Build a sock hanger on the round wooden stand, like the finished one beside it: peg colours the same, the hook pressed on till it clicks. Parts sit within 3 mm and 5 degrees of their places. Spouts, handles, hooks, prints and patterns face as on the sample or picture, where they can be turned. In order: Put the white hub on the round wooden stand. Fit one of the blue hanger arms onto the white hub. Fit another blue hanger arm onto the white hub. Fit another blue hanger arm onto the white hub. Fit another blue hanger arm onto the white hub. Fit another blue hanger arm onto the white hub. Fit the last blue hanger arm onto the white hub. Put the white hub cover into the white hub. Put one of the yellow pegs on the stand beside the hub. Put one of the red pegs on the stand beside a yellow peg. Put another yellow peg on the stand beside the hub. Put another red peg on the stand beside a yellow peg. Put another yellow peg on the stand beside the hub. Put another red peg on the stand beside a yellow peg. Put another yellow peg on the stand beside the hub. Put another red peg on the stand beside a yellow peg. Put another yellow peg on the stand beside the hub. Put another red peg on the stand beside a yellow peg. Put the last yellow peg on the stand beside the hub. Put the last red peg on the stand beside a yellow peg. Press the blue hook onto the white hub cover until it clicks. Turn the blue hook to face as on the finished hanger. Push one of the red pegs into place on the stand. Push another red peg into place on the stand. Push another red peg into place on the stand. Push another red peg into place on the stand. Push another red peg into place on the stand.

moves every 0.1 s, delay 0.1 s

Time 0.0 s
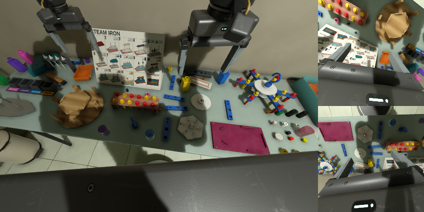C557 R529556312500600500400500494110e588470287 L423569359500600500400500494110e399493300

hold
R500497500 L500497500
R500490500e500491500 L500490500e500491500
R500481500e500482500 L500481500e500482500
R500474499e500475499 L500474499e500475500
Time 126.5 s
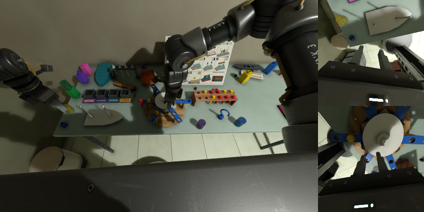C557 R522629337499600500525500597030e575527333 L393607316500600500590500457044e353522274

R562504529500500499500
R563504529
R563505529e546500486
R563505530e546508485
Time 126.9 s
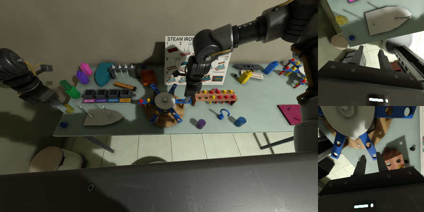C557 R546631348500600500525500597030e595528329 L393607316500600500590500457044e353522274

R563504530e543512485
R562505529e539516485
R560506528e533516486
R549512522e522517491
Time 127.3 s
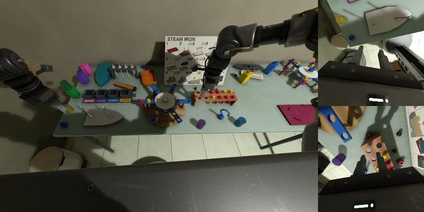C557 R567632358500600500525500597030e610533323 L393607316500600500590500457044e352522274

R535515516
R519518509
R508515505
R502510501
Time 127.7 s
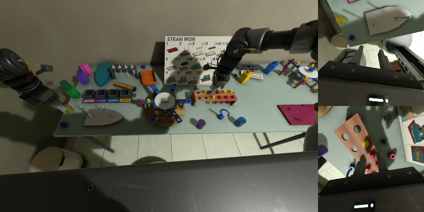C557 R580638363500600500524501597030e613538322 L393607316500600500590500457044e352522274

hold
hold
hold
hold
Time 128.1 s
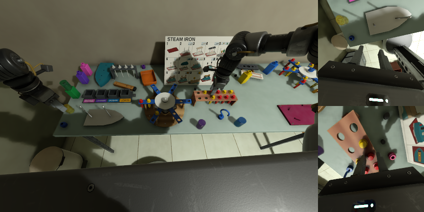C557 R580640364500600500525500597030e613539322 L393607316500600500590500457044e353522274

R499500500500500500478
hold
hold
hold
hold
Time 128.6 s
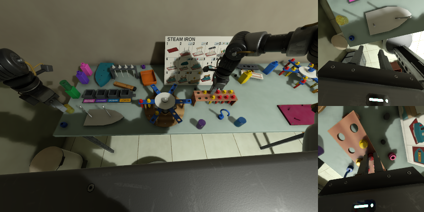C557 R580640364500600500525500597014e613539322 L393607316500600500590500457044e353522274

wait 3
R500489500
R500477500
R500462500
R499456498500499500500
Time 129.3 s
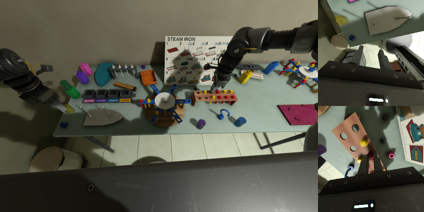C557 R580633363500600500525500597014e614535321 L393607316500600500590500457044e353522274

R491458495500497500500
R481466490500494500500
R465477481499488500500
R450485473499483500500
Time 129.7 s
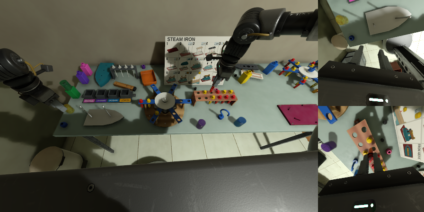C557 R571618359500600500514500599014e613526319 L393607316500600500590500457044e352522274

R440491467500480499500e471486512
R436493465500478500500e465487514
R435494464500478500500e460488515
R435495464499478501500e455491516
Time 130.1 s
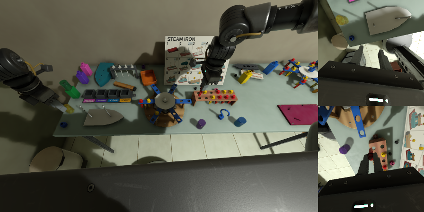C557 R550616347501600501489499599014e601521324 L393607316500600500590500457044e353522274

R435495464499478500500
R435495464499478500500
R435495464500478500500
R435495464500478501500
